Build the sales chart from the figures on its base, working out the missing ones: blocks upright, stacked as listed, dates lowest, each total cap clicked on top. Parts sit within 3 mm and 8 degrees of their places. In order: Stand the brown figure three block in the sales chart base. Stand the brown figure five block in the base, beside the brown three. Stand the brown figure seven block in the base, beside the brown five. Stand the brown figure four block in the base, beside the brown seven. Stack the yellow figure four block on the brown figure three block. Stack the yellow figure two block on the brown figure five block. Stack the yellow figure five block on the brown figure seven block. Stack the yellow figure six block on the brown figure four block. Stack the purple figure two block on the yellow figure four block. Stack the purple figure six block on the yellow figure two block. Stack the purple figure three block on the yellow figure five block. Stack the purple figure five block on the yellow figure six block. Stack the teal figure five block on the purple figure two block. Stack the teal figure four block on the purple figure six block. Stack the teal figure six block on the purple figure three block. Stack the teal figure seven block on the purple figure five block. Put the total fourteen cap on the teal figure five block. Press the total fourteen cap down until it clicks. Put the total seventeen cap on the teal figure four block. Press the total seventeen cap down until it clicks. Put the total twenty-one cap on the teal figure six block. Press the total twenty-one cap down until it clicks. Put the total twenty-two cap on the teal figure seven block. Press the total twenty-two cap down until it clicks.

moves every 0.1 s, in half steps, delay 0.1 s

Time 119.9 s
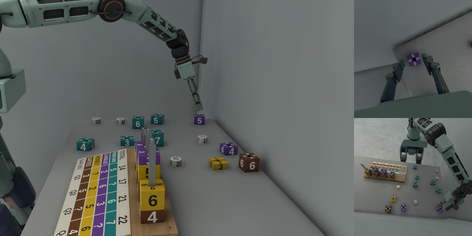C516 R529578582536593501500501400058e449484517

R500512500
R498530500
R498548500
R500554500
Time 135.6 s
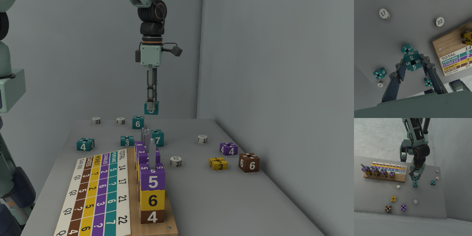C516 R486559502500600501498501400043e434436452

R498472390498488500500
R498472392500490500500
R498474392500490502500
R498476392498490502500e457496452
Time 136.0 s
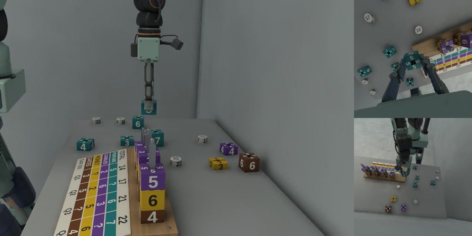C516 R486553479501600501506501400043e424432439

R499482396498490500500e462500453
R498492406498490500500
R499500422500492500500
R501510444
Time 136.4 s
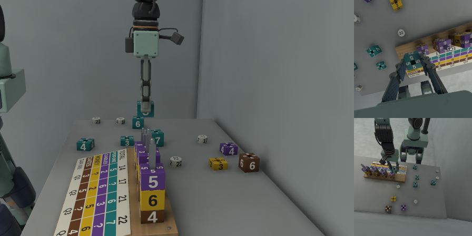C516 R485549454500600501515501401043e414432428

R501516466498498500500
R501514484498498500500
R500508496
hold
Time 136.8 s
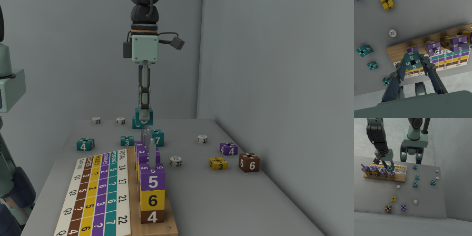C516 R485551448500600501517501401043e414434426

hold
hold
R500504500
R500508500
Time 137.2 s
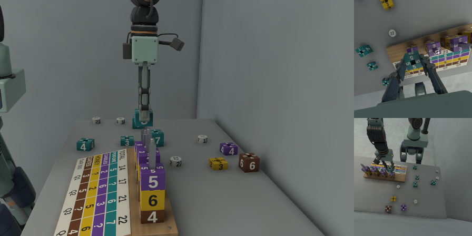C516 R485552448500600501517501401043e414434426

R500518500
R500528500500500498500
R500538500
R500542502e519520488
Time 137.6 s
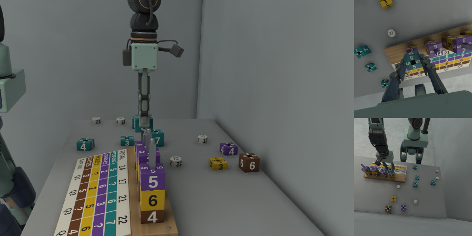C516 R485557448501600501517501401043e416435425

R500542502
R500536500
R500520500
R500508500
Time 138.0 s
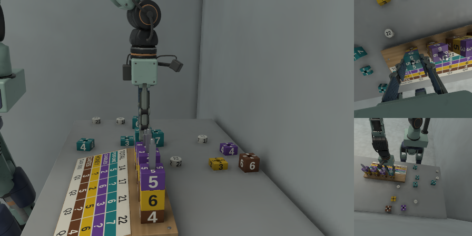C516 R485565448501600501517501401043e421440423

hold
hold
R500502500500500500515
hold
hold
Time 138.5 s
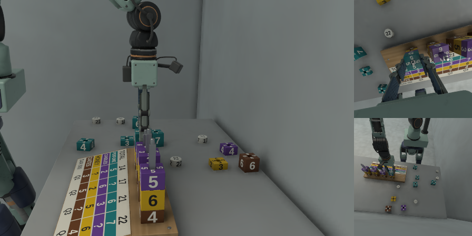C516 R485565448501600501517501401044e421440423

hold
hold
R500496498
R500490498
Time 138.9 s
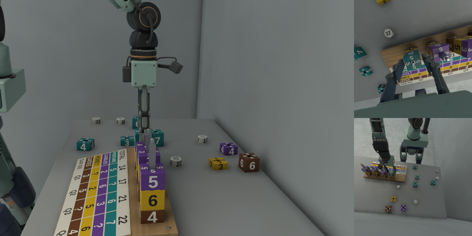C516 R485565448501600501517501401058e421440423

R500474500
R498456502
R496436504
R491430509500502502500
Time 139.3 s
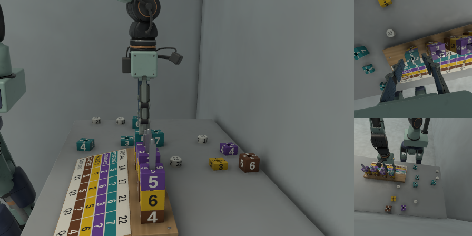C516 R485558448501600501517501401058e418437424

R480442522500504504500e469472517
R465462535501506506500
R448492551501508510500
R437518562499508512500
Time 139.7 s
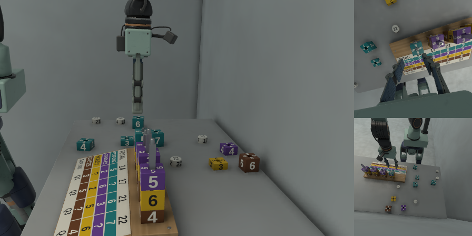C516 R479547453498600501513501401058e411430429

R434538568499510512500
R432546568501510512500e522502520
R428550571501510512500e528508518
R428550571501510512500e534510519
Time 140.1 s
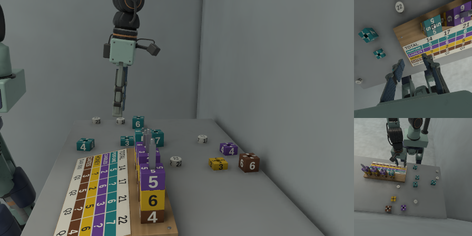C516 R462557470488599501505502400058e415428436

R430550571501512512500e540512522
R430552571501512512500e547518526
R434550568499510512500e547520530
R434548564501508512500e547524532
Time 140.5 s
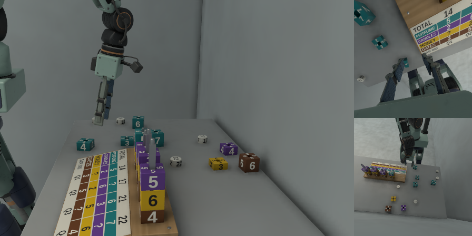C516 R449567483480598502497501400058e422430440

R441542558501508510500e543522530
R452534549501508508500e539520527
R465524535501506506500e528516522
R476518524500504504500e519512514
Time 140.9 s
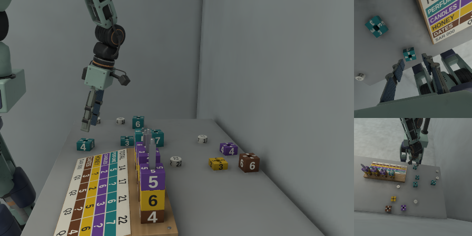C516 R437575495473596502491500400058e431435447

R487510515
R493504507
hold
hold
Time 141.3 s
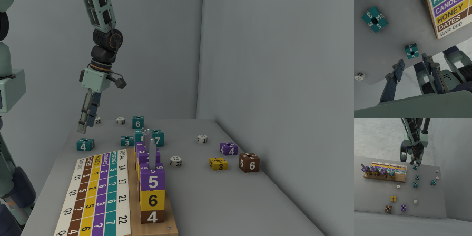C516 R434577498473596503490500400058e434437450

hold
R500506500
R500514500
R500532500
R500550500
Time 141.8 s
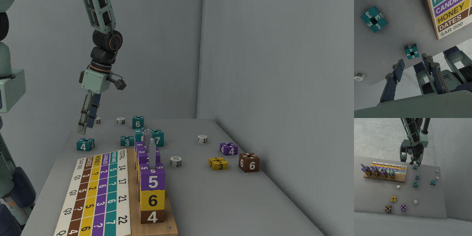C516 R434579497473596503490500400058e437439451

R500556500
R500550500500500500474
R500534500
R500518500
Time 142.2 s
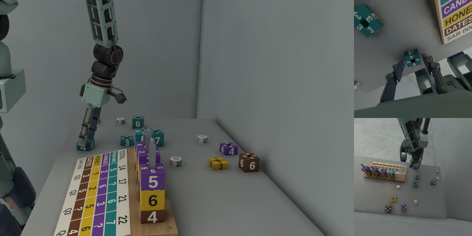C516 R434590497472596503490500400058e443445454

hold
hold
hold
hold
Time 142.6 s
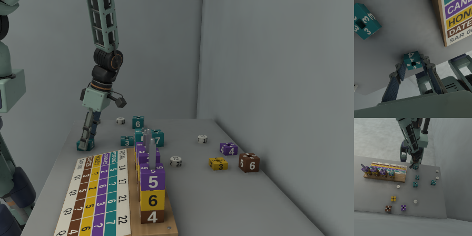C516 R434592497472596503490500400043e444447455

R502498498
R504492496500498500500
R509478489
R518462478500498500500
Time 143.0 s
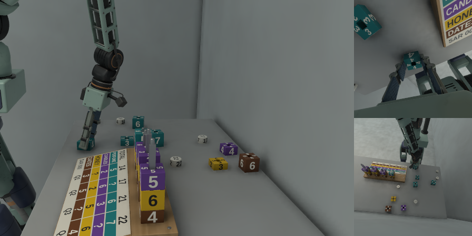C516 R434591497472596503491500400043e444446455

R532450459500496500500e463476443
R545444442500494500500
R556442429500492502500
R559444422500492502500
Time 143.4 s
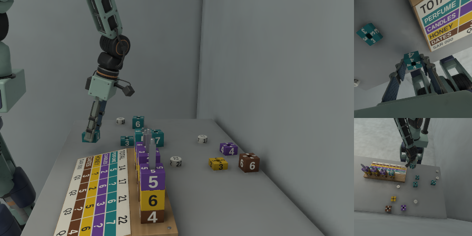C516 R444578485472596502495501400043e433440441

R563446420500492500500
R563448420500490500500e466494459
R563450420498490500500e472500462
R565450418498492500500
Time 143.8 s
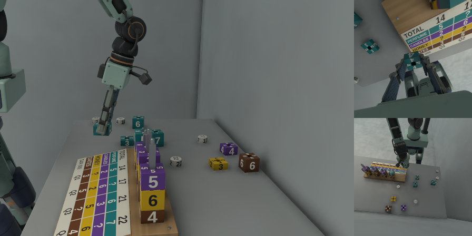C516 R458567468472596501502501400043e425438432

R565448418500492500500
R565448418500492500500
R563450420498490500500
R563452422498490500500e502514482
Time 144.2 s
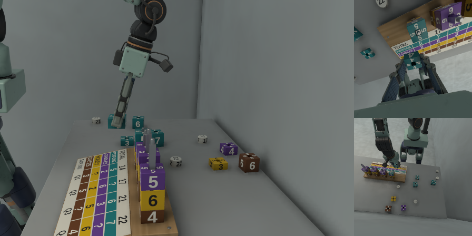C516 R472555451472596499508502400043e423438428

R563454422498492500500e508520479
R559460422498492500500e513522483
R554472431498492500500e517524486
R547486444498494498500
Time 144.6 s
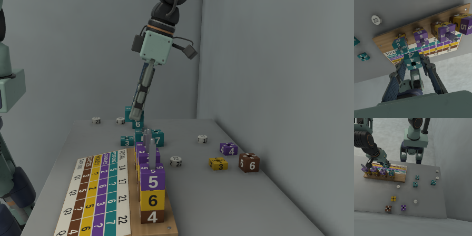C516 R483547436472596498514502401043e424442424

R533502461500496498500
R520512476
R509512487498498500500
R504508496
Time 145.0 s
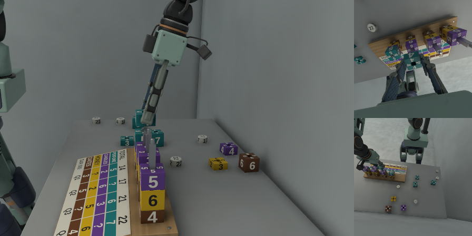C516 R490548428472596497516501401043e428447422

hold
hold
hold
R500506500
R500512500
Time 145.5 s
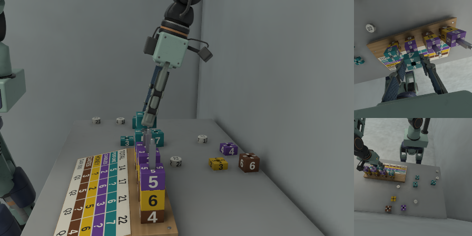C516 R490549428472596496517501401043e428447422

R498526500
R498538502
R500544502
R502542500
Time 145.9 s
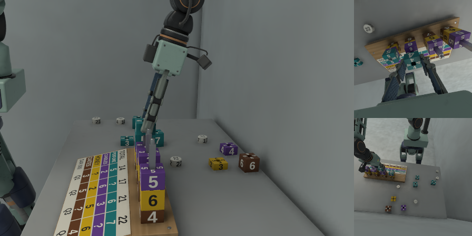C516 R490554428472596496517501401043e430449422

R500530500
R500514500
R500504500
hold
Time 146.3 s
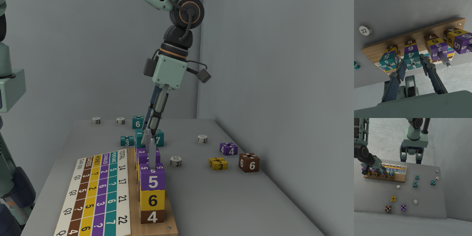C516 R490560428472596496517501401043e432452421

hold
R500502500500500500515
hold
hold
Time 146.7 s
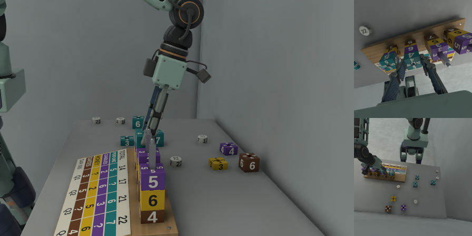C516 R490561428472596496517501401046e432452421

hold
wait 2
R500498500
R500494500e495502494
R500482500
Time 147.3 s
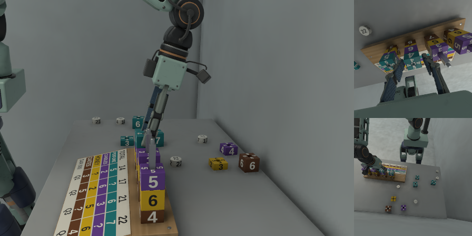C516 R490560428472596496517501401058e431452420

R500468498
R500454500
R498446504
R497452516
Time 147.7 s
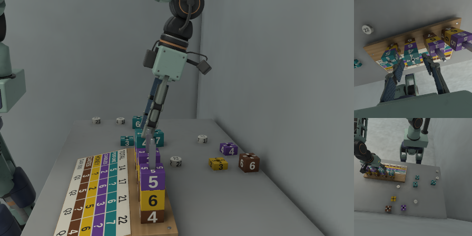C516 R490553428472596496517501401058e429448422

R495466537500502498500
R491486561502502496500e489478515
R487502581502502496500e494480519
R485514596501504494500e500480526
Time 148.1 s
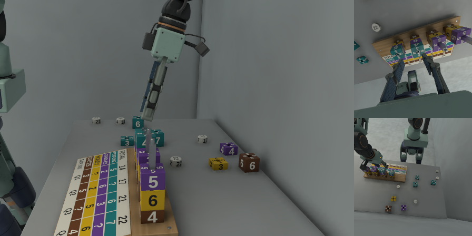C516 R488547438475597497516501401058e427443426

R485522604501504494500e507484530
R484526608501502494500e511488531
R485526604501502494500e515492533
R483528606501504494500e517494537
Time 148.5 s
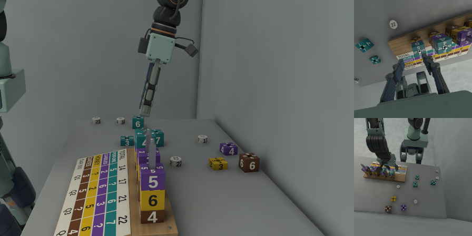C516 R485551458478598497514500401058e428440431

R483528604501504494500e520496538
R483526606501504494500e522498540
R485526606501504492500e524500544
R485528606501502492500
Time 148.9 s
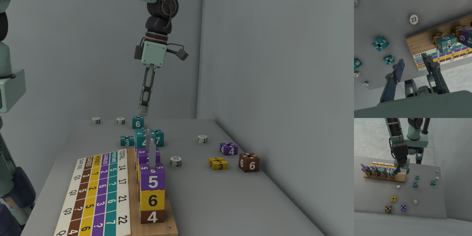C516 R481557483483599498510500401058e434440443

R483528606503502494500
R483526606503504494500
R483526606501504494500e527512558
R483528606501502494500
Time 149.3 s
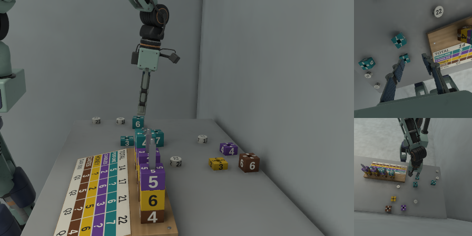C516 R477563506488599499508500400058e440441456

R485528606503502494500
R485526604503504492500
R483526606501504492500e519520575
R483524606501502494500
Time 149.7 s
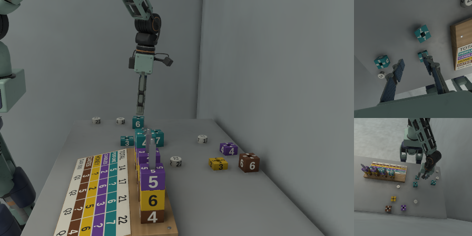C516 R473570529493600500506500400058e445445471

R485526600501502494500
R486524592501502494500
R487520579501502494500
R492514565501502494500
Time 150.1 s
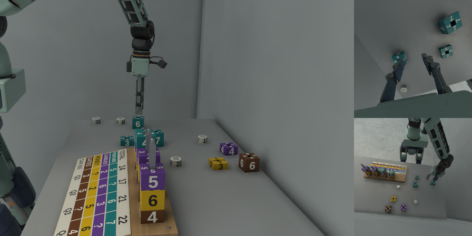C516 R470575550497600500504500400058e447450488

R494510545502502496500e503516530
R495506529
R499504514
hold
